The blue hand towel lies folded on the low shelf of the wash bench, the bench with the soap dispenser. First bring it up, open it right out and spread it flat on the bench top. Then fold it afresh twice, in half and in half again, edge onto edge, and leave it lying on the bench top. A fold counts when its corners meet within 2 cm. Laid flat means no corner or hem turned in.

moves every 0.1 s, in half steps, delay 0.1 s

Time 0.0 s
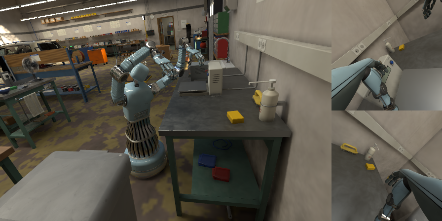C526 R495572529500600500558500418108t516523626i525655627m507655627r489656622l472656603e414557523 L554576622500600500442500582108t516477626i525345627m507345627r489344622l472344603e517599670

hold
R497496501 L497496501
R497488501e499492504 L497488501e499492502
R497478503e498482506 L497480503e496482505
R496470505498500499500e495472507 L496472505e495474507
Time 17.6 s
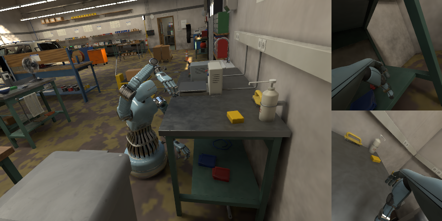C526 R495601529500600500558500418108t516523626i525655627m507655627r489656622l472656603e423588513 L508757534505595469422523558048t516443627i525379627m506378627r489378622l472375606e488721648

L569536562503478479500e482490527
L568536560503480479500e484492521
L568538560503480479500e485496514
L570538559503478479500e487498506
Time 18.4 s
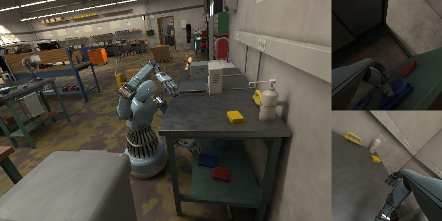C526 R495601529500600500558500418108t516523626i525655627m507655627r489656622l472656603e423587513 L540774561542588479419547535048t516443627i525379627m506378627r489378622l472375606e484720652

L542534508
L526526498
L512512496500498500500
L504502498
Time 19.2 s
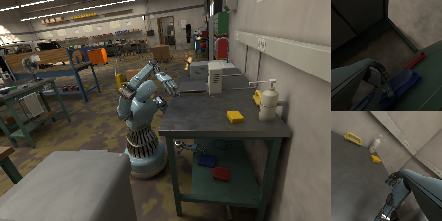C526 R495601529500600500558500418108t516523626i525655627m507655627r489656622l472656603e423588513 L549781562546587482419549532048t516443627i525379627m506378627r489378622l472375606e486722647

L515496472510500524500
L517498467512500528500
L518498464512500528500
L517498467512500528500
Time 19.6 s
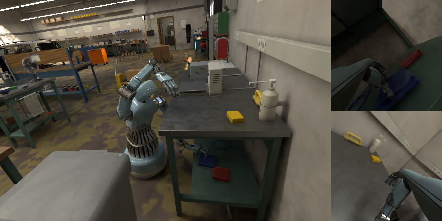C526 R495601529500600500558500418108t516523626i525655627m507655627r489656622l472656603e423588513 L552781556529595489411531535048t516443627i525379627m506378627r489378622l472375606e492722644

L516496470511500526500
L513496476508502521500
L507498488504502512500
hold
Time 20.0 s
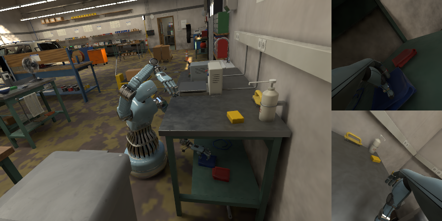C526 R495601529500600500558500418108t516523626i525655627m507655627r489656622l472656603e423588513 L554781551512599496408513537048t516443627i525379627m506378627r489378622l472375606e499721639

hold
L498500501
L496500502t500499500r500502500l500502500e504496500
L487500506504500507500t500497500i500502500m500501500
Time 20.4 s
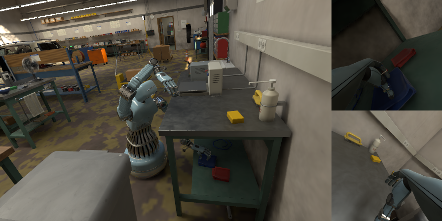C526 R495601529500600500558500418108t516523626i525655627m507655627r489656622l472656603e423588513 L554781551511599496408512537048t516443627i525379627m506378627r489378622l472375606e500720639

L478502511506500517500i500503500m500503500r500503500l500503500
L475506512507500519500t500496500i500503500m500502500
L477506512505500515500t500499500m500502500
L486510507504500509500t500497500i500503500
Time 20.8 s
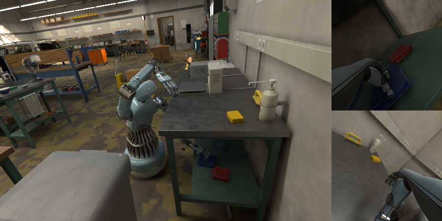C526 R495601529500600500558500418108t516523626i525655627m507655627r489656622l472656603e423588513 L549782553501600500407501537042t516439628i525381627m506381627r489380622l472378606e501719641

L497514504t500501500i500501500m500501500
L500514500
L499512498i500499500
hold
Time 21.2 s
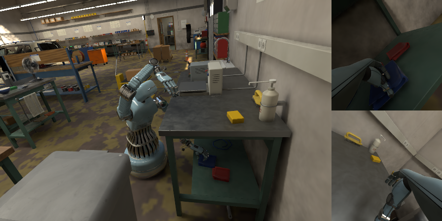C526 R495601529500600500558500418108t516523626i525655627m507655627r489656622l472656603e423588513 L548785554498600501407498537041t516440628i525383627m506381627r489381622l472378606e501719640

L500502500
hold
Li500499500
Lt500501500i500500501r500504500l500504500
L502500499501500502500t500497500i500503500m500501500r500507500l500506500
L504500498t500496499i500505500m500505500r500504500l500504500
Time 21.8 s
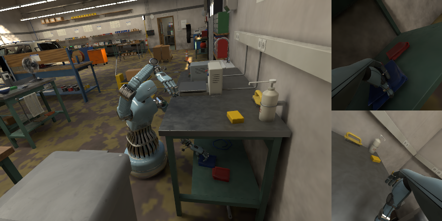C526 R495601529500600500558500418108t516523626i525655627m507655627r489656622l472656603e423588513 L548786554498600501407498537041t516440628i525382628m506381627r489383622l472381606e501719640

L506498499501500502500r500502500l500502500
L506498499t500496499i500505500m500505500r500503500l500503500
L505500497501500502500t500495499m500505500
L507500496t500492499i500505499m500503499r500505500l500505500
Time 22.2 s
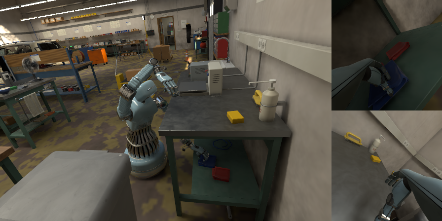C526 R495601529500600500558500418108t516523626i525655627m507655627r489656622l472656603e423588513 L549786553496600502407496537030t516435627i525388627m506387627r489388622l472385606e502719639

L506498499t501483497i499511498m500506499r500506500l500505500
L506498499t501478495i499514497m500507499l500505500
L505500497t501481495i499513498m500508499r500505500l500505500
L505500497t501489495i499509498m500507499r500504500l500505500
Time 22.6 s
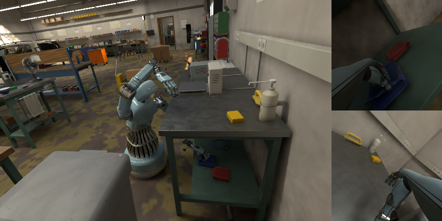C526 R495601529500600500558500418108t516523626i525655627m507655627r489656622l472656603e423588513 L550785553496600502407496537006t517418624i524399625m506393626r489393622l472390606e503719639

L505500497t501493493r500504500l500504500
L505500497t501490494i498512498m500508499r500507500l500506500
L504500498t502489495l500506500
L504498498t502490497i499510499
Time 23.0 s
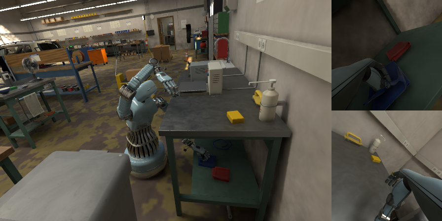C526 R495601529500600500558500418108t516523626i525655627m507655627r489656622l472656603e423588513 L552786552496600502407496537000t516415622i524402625m506399626r489399622l472396606e503719638

hold
Lt502491497i499509498m500504499r500501500
Lt502489495i499510497
Lt502487494i499511497m499505499
Lm499506498
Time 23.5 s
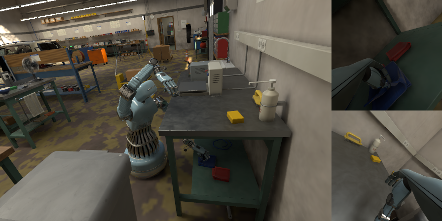C526 R495601529500600500558500418108t516523626i525655627m507655627r489656622l472656603e423588513 L552786552496600502407496537000t516415624i525402627m507400627r489403622l472401606e503719638

hold
Lt502485493i497513496m500508498r500503500l500503500
hold
L498498501i498514496
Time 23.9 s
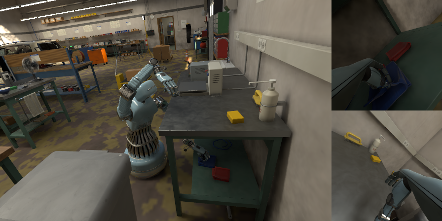C526 R495601529500600500558500418108t516523626i525655627m507655627r489656622l472656603e423588513 L552786552496600502407496537000t516414624i524402627m506401627r489406622l472403606e503719638

L493484504498500496500
L489468505496500491500t502484492l500501500
L485458505494500487500m500508497r500501500l500502500e488496521
L481452507495498485500i496514496r500502500e489496523
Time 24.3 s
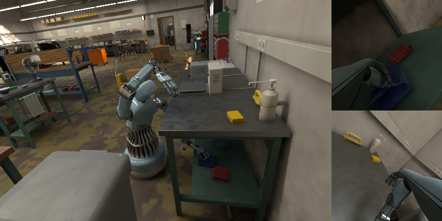C526 R495601529500600500558500418108t516523626i525655627m507655627r489656622l472656603e423588513 L551781553501600500407501537000t516414624i526403627m507401627r489406622l472404606e502719640

L483454506496500487500m499509497e487498520
L487464506496500491500e488498517
L493478504497500495500i498514495
hold
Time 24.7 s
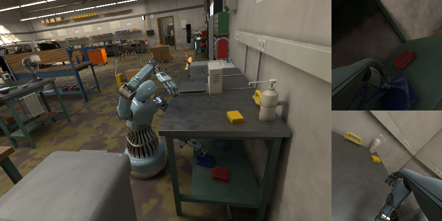C526 R495601529500600500558500418108t516523626i525655627m507655627r489656622l472656603e423588513 L548772554509600496407510537000t515415624i524403627m506402627r489408622l472405606e500718644

hold
hold
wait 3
L490490494498500496500
L479478488496500496500
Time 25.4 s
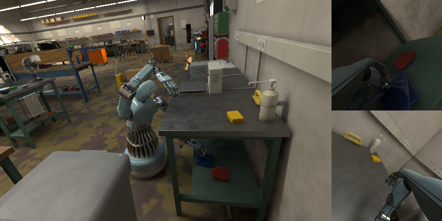C526 R495601529500600500558500418108t516523626i525655627m507655627r489656622l472656603e423588513 L548772554509599496408510537000t516414624i526404627m506402627r489408622l472405606e499718645

L463462483496500496500
L450450476495500494500
L439440468491500491500e474520484
L434436466490500489500e473522478
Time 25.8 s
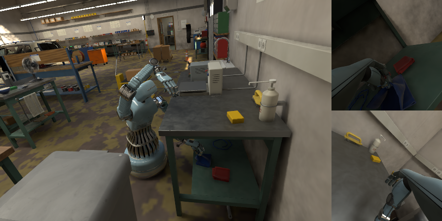C526 R495601529500600500558500418108t516523626i525655627m507655627r489656622l472656603e423588513 L540764550514599493408515536000t516414624i526404627m506402627r489408622l472405606e495720643

L429434464490500489500e468524471
L427434465491502491500e465524466
L426436463493504490500e466522463
L421442463495506489500e469522460
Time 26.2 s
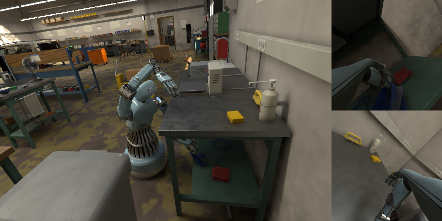C526 R495601529500600500558500418108t516523626i525655627m507655627r489656622l472656603e423587513 L524748541522596485410526535000t515414624i526404627m506402627r489408622l472405606e486727635

L415450464498510487500e469520460
L412456466503514487500e467518461
L409456465503516487500e468516458
L409460465505518488500e467514456
